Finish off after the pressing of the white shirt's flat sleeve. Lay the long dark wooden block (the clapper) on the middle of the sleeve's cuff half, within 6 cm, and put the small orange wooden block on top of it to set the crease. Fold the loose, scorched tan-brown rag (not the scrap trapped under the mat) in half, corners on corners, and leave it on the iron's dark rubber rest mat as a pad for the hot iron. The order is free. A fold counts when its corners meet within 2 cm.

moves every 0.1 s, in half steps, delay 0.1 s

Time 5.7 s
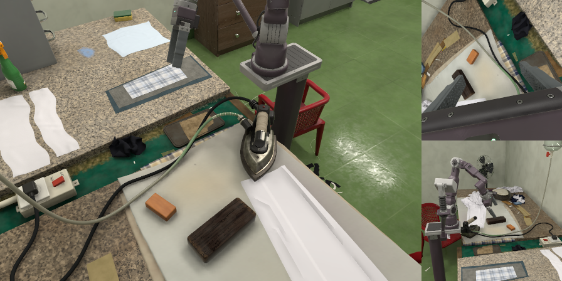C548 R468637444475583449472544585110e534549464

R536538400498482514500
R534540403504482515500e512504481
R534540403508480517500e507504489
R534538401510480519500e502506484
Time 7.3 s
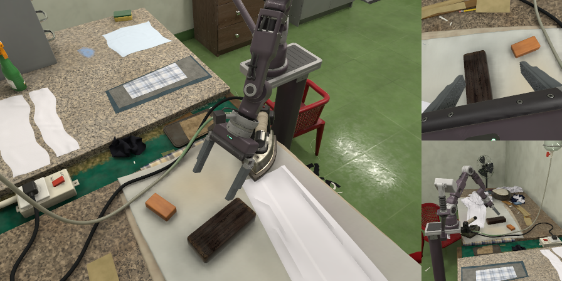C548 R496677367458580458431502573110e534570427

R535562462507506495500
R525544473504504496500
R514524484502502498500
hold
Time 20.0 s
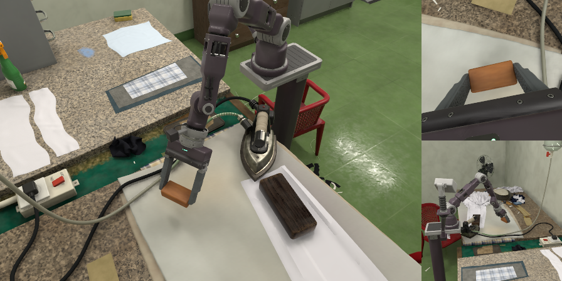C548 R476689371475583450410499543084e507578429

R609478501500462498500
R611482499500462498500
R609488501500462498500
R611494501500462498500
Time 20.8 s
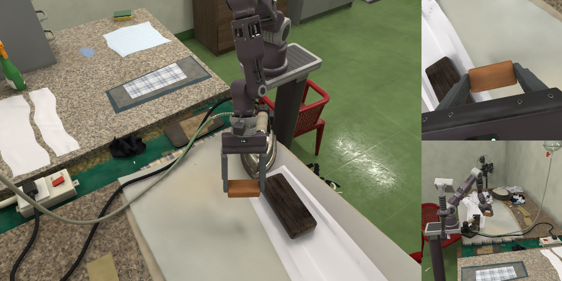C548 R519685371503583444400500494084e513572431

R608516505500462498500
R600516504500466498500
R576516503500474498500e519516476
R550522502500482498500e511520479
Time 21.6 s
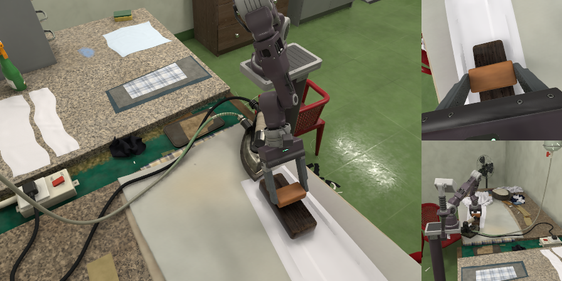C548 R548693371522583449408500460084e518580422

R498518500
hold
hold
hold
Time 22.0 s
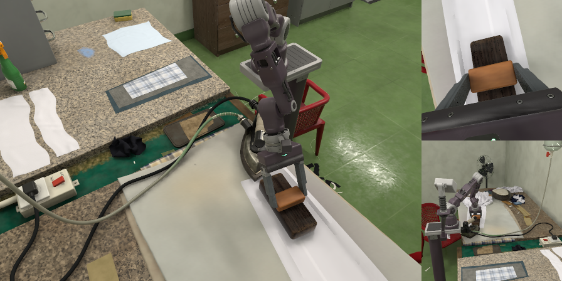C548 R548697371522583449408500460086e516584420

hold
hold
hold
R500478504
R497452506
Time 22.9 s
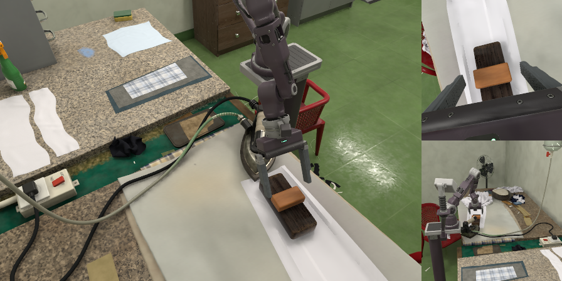C548 R545684374521583449407501463110e519572429

R403474551515528496500
R399476553515530496500
R399476553517530496500
R401478557517530496500
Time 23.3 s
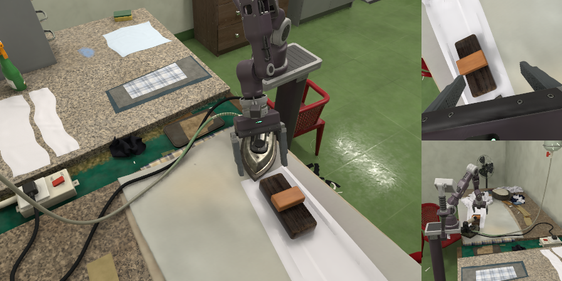C548 R527677384515587453402507481110e516563442

R406480563517532496500
R409482572517532496493e499480540
R416486579517532496500
R421488587519534496476
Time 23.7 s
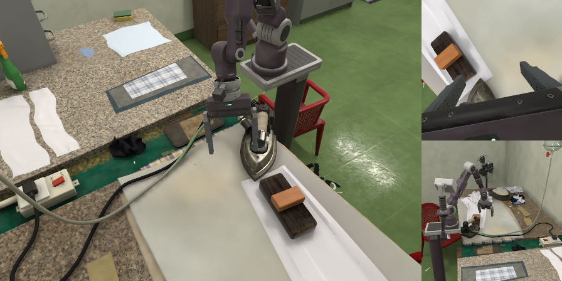C548 R507672397509591460401512504110e516558451

R431492592519534496500
R436494599517532496469
R445496604517530496500
R453500607519530496484
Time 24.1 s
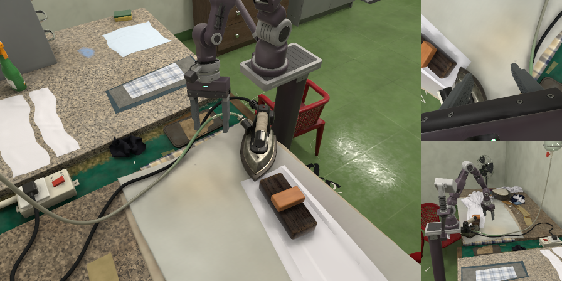C548 R493670416504595469405514528071e516555458

R459502610519530496500
R463502612517530496484
R465502613517530494500
R465504611517530494484
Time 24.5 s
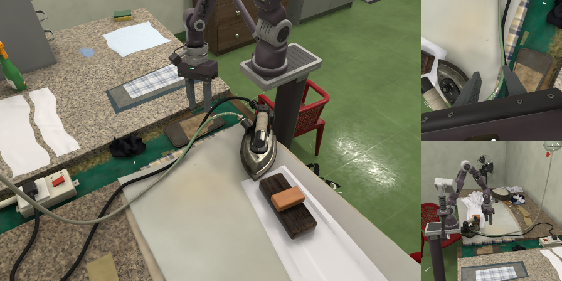C548 R485669439502598479414513549038e516553464

R465512613519532496500e474506517
R469524609519532496500
R476548598519532494500
R484570585519532494500
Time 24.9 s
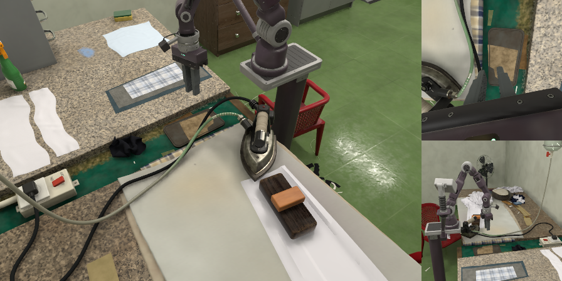C548 R478672462503599489428510568022e511554469

R490582569519530496500
R495580556516526498500
R497564540512518497500
R499542524508512499500
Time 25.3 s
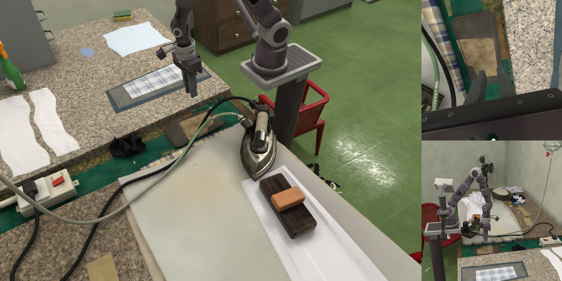C548 R476687476506600499444504583022e494564466

R499520512
R500506504502502500500
hold
hold
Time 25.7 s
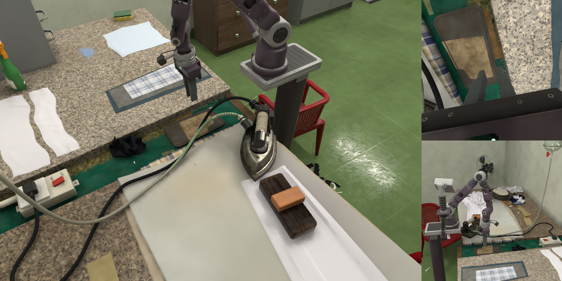C548 R476693480507600502449502586022e489569465

R500522498
R501544494
R501562488
R500568486
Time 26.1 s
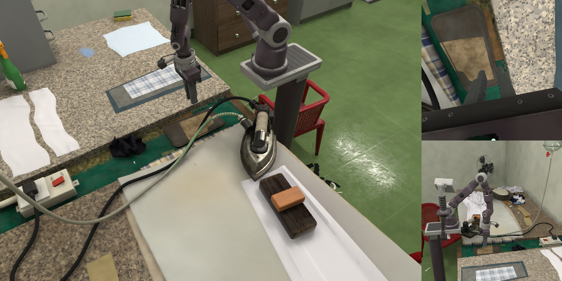C548 R476697479507600502449502586022e486572464

R499562490
R499546494
R500536498
R500528500
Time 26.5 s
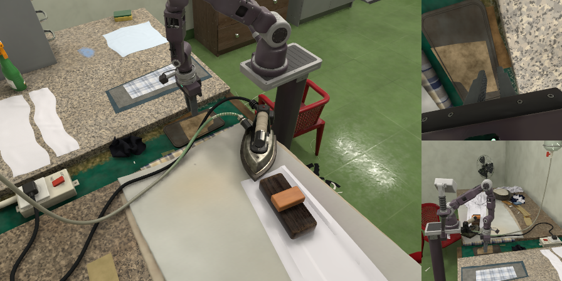C548 R476711477507600502449502586022e476585463

R500516500
hold
R500500500
hold
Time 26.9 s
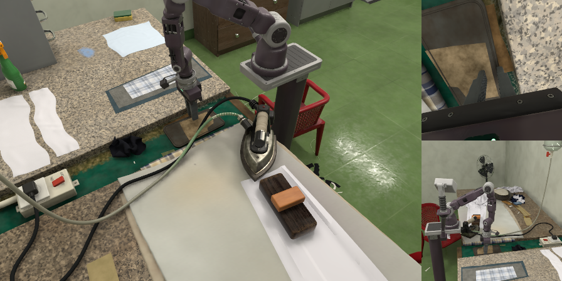C548 R476714477507600502449502586022e474587464

hold
R500502500
R500504500
R500504500
R500504500500500500493
R502502498
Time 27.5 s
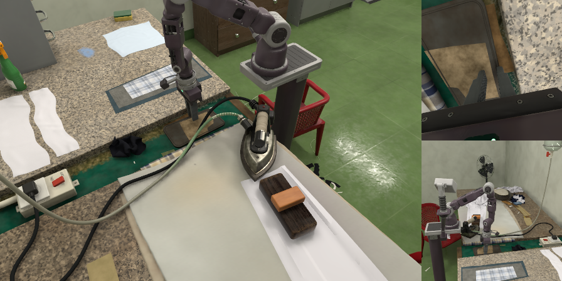C548 R476715477507600502449502586022e474587464

R502500496500500500488
R503500494
R503500494500500500487
R505500495
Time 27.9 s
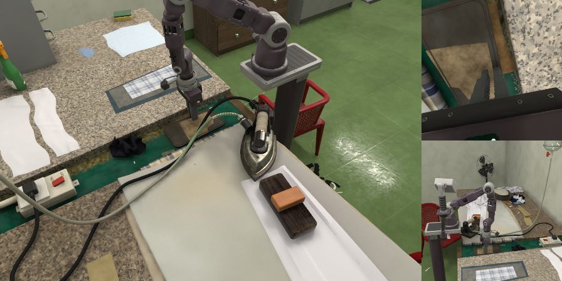C548 R476715476507600502449502586006e474588463

R505502495500500500495
R503504494
R503504494
hold
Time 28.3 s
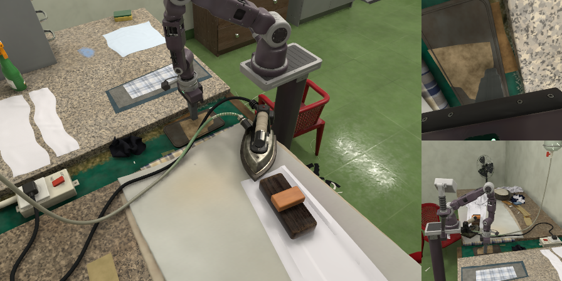C548 R477715475506600502449501586000e474588462

R502504496
hold
hold
hold
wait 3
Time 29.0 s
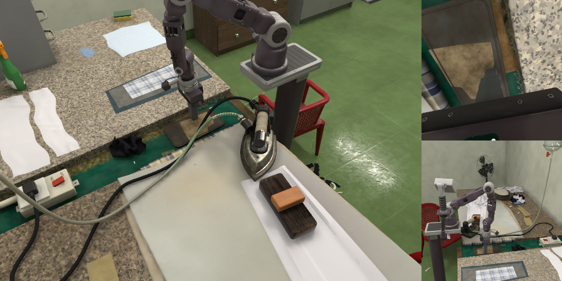C548 R477715475506600503449501586000e474587462

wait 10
R502494496
R505484495
R502488496
hold
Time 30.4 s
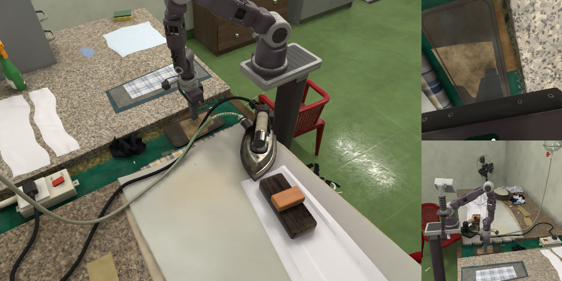C548 R477713474507600502449501586000e476586462

hold
hold
R495498507500500500519
R490500513500500500524
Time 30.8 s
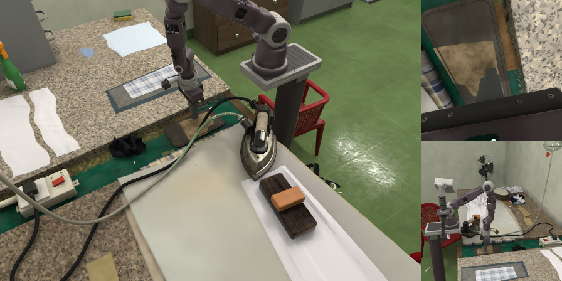C548 R477713475507600502449502586000e476585462

R493504511
R495510505
hold
hold
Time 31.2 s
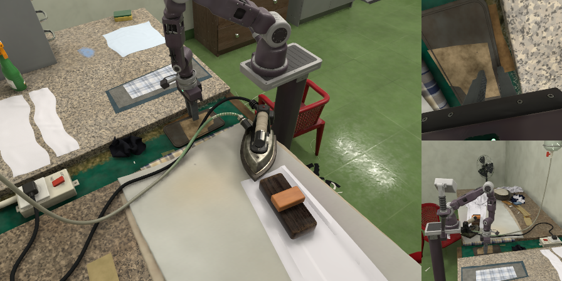C548 R476714476507600502449502586024e475586463

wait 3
R500502502
hold
R500504500
R500504500
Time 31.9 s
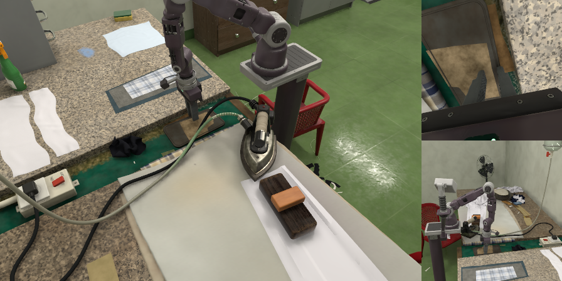C548 R476714476507600502449502586024e474587463

R502506498500500500494
R502504496
R505504495500500500488
R505504495
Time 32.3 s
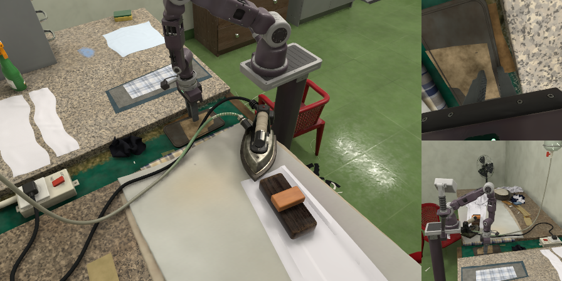C548 R476715476507600502449502586024e474588463

R502502496502500500494
R503504494
R503504494500500500495
R503504494
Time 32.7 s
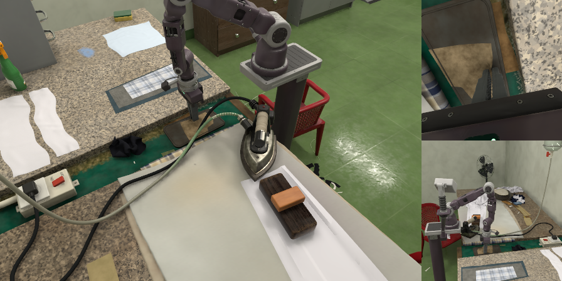C548 R477715474507600502449501586000e474588462

R503504494
hold
hold
hold
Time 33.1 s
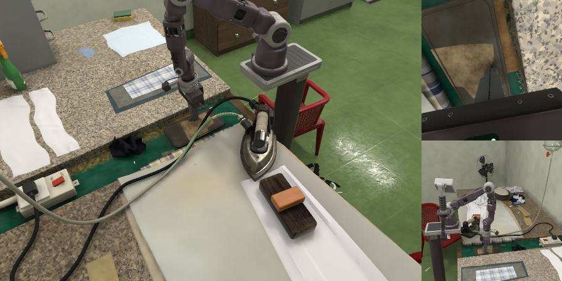C548 R477715474506600502449501586000e475588461

hold
R502492496
R505482495
R507474489498498496500
R512472483497496494500
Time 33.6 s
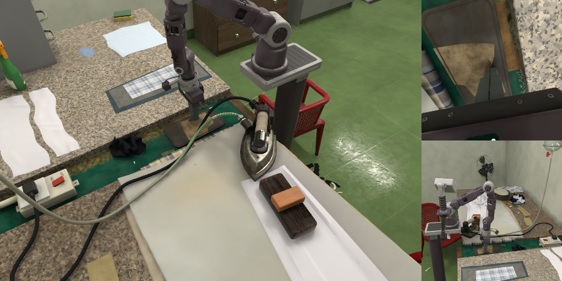C548 R478713473507600502449502586000e476586461

R517478474497496494500
R524486467495494491500
R526500465493492489500
R527512463493492489500
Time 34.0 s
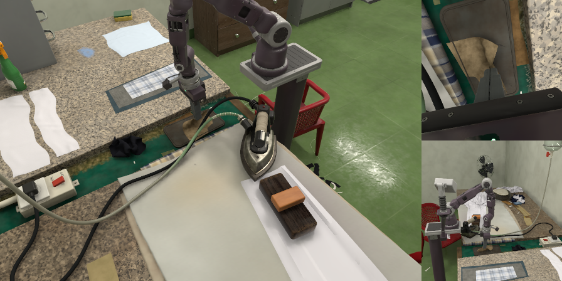C548 R481708468511599500446506584000e480582458

R522520468495494491500
R517522476495496491500
R510516487
hold
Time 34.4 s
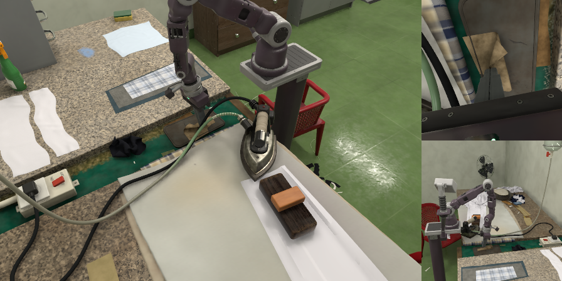C548 R486712461518598497443513581000e479585455

hold
hold
hold
hold
R503498494498496500500
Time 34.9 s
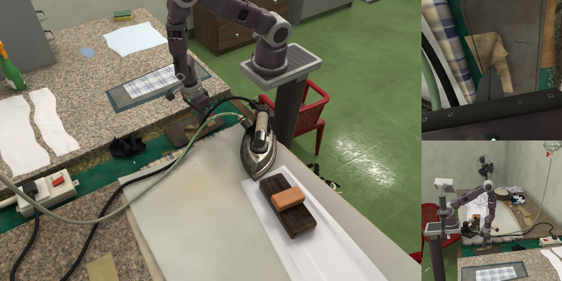C548 R486713461519598496443514581000e478586456

R507496489496490498500
R507500489496488498500
R507504491496490498500
hold
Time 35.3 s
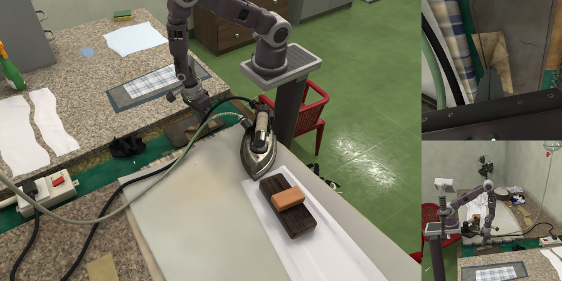C548 R488712459520598495438517577000e478586455

hold
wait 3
R498502502
R496504504
R495504505
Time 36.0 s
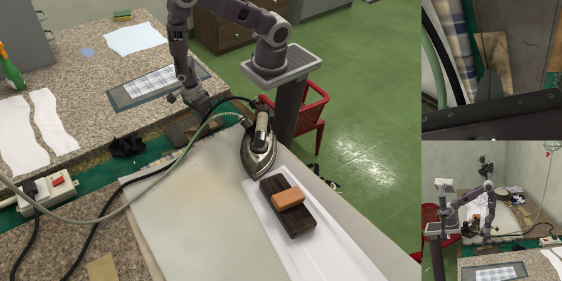C548 R488713459521598495437517576000e478586456

R495504505
R496502504
hold
hold
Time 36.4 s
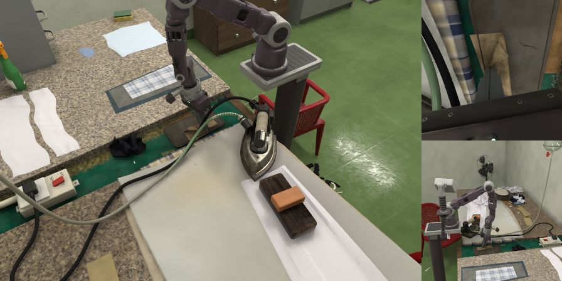C548 R487714460521598495437518576000e477587456

hold
hold
R500500500500500500516
hold
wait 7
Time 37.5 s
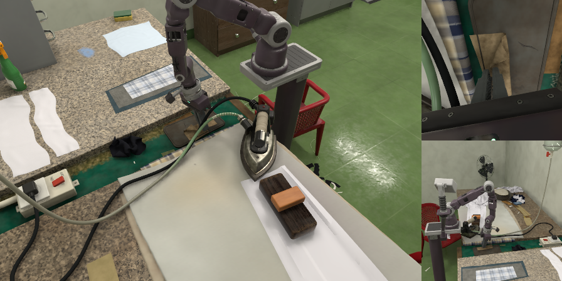C548 R487714460521598495437517576016e477587456

hold
R500498500
R500480500
R500458504
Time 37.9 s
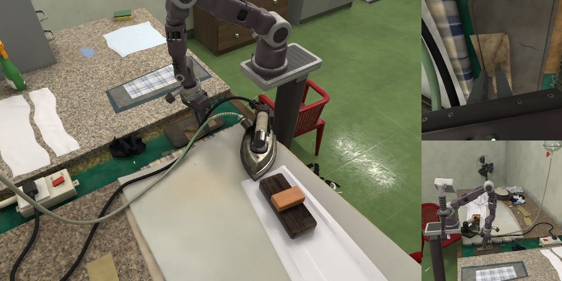C548 R487713460521598495437518576016e477587456

R496442516502502504500
R490434531503506510500
R487430545505510513500
R486432551506510515526
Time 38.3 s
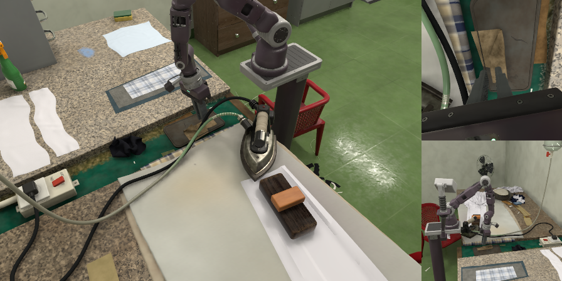C548 R486702463517598495438515577016e484576458

R486440549505510513500
R487448543505508511540
R489452539505508511540
R490454537505508511540
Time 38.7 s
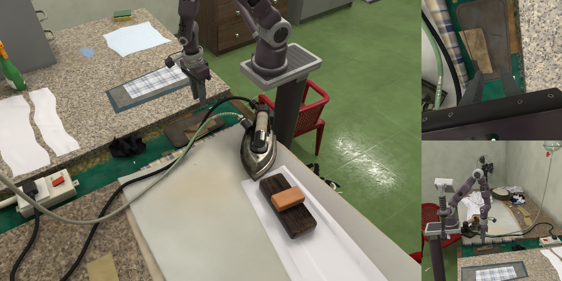C548 R483688474506600498443506582055e497562464

R492460533505506509523e540470519
R493470525503504506500e530478516
R496484514
R499494506502502502500
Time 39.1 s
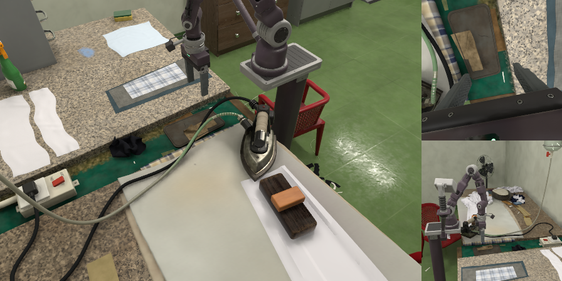C548 R481681479501600499446501584085e503558467

hold
hold
R495514487500506498482
R493528475500512496460
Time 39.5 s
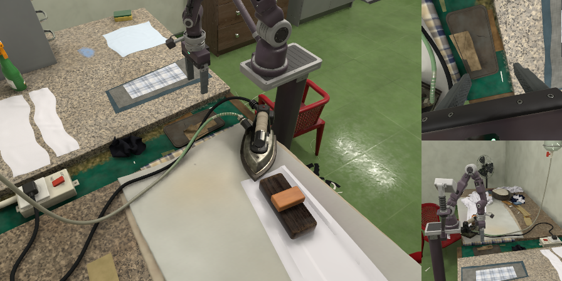C548 R481680480500600500447500585085e504557467

R490538467502516496460
R491542461502520496460
R493546457502522496464
R497548455500522496500
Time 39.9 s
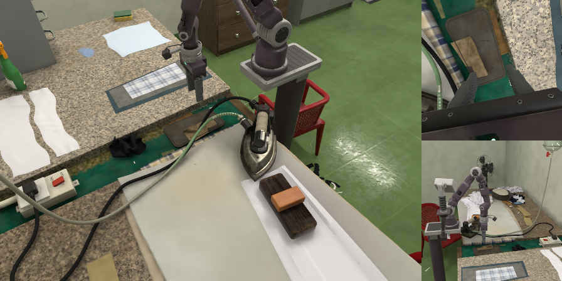C548 R479687474503600501457500590047e498564460

R500552452501524494500
R504552452501524494500
R504542462500520496500
R503528474500514498500e494530467
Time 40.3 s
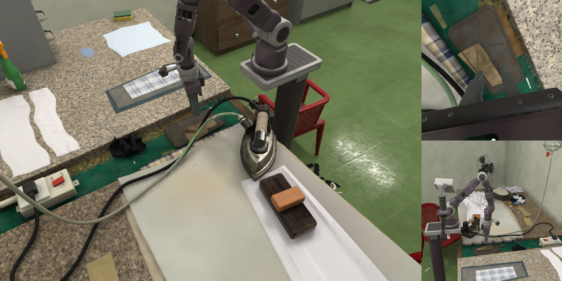C548 R479698464507600502473500596032e491574450

R500512486
R499504494
R500500500
hold
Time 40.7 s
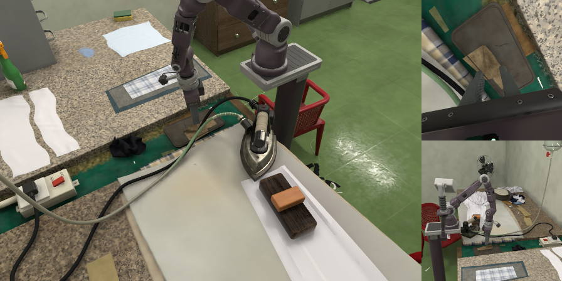C548 R479702460509600502479500598032e490578445

hold
hold
R491512495500498500500
R481524492500494500500
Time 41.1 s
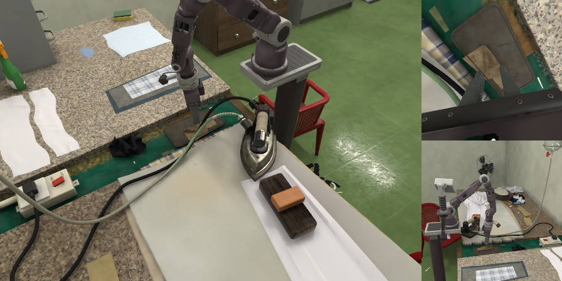C548 R479702460508600502479500598032e490578445

R481530492
R489530495500496500500
R494528497
R496524498
